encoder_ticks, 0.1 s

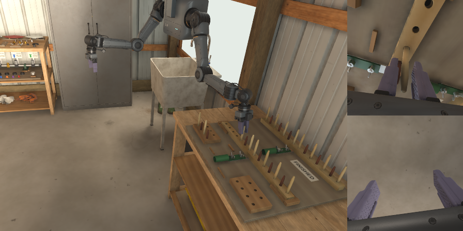R joints 33 -2 14 70 -38 -105 26, 595 -266 170, 0 0 -100, 0 100 0, 94. L joints 7 22 83 75 31 -81 -29, 78 809 107, 2 26 -97, -100 6 0, 26. Torso joints 606. Base. Camera 1108 1557 870, -50 -70 -50, -84 54 9
2423,2026,2206,2846,1617,853,2346,94,2123,2299,2997,2897,2401,1127,1716,26,606,0,0,2048

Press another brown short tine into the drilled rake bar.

2423,2026,2206,2846,1617,853,2346,94,2119,2299,2993,2906,2405,1116,1717,26,607,0,0,2048
